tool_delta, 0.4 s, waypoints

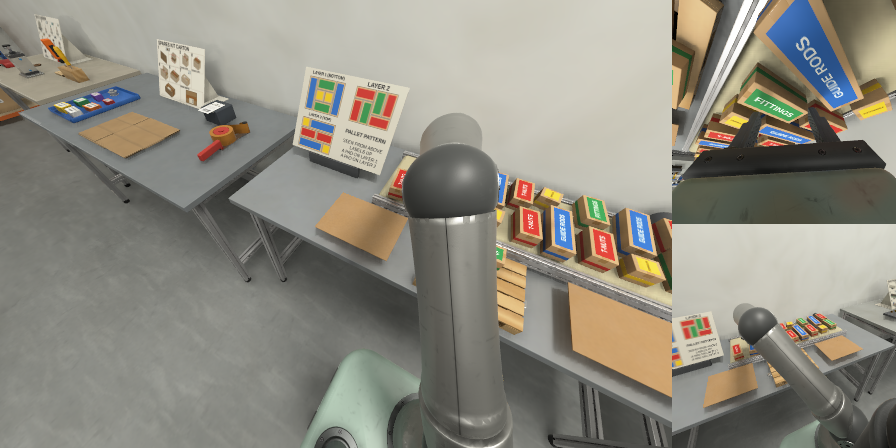R 389 466 532, 48 87 12, -25 1 97, 68. Base. Camera 550, 0 78 63, 100 0 0

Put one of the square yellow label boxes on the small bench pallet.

R478600511473499455500
